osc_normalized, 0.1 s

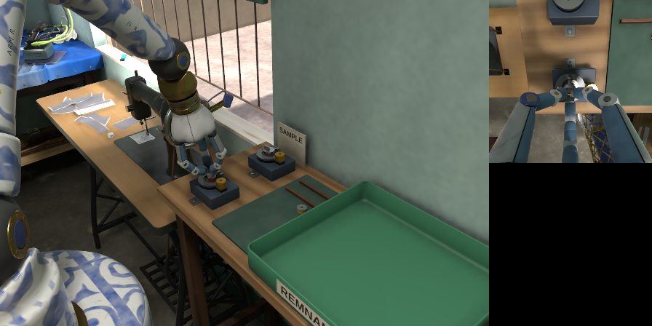R 513 233 75, 21 -2 -98, -57 -81 -11, 12, tips 0 -14 146, 12 7 146, -13 7 145. Base. Camera 47 -451 588, 54 65 -53, 75 -66 -5

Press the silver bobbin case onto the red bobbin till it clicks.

[0.002, 0.002, -0.008, 0.004, 0.003, -0.006, 1.00, 0.000, 0.000, 0.000, 0.000, 0.000, 0.000, 0.000, 0.000, 0.000, 0.000, 0.000, 0.000]
